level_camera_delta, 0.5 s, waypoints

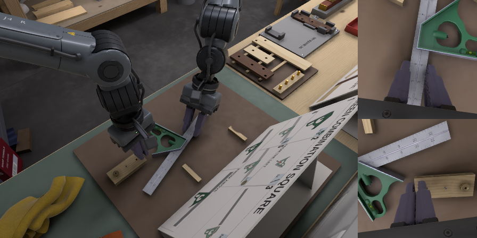R -103 568 350, 8 100 -3, -67 3 -74, 6. L 29 594 441, -23 90 -37, -85 0 53, 25. Base. Camera 622, -1 78 63, 100 1 0

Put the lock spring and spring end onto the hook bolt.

R541493556455485445494 L500500500500500500475
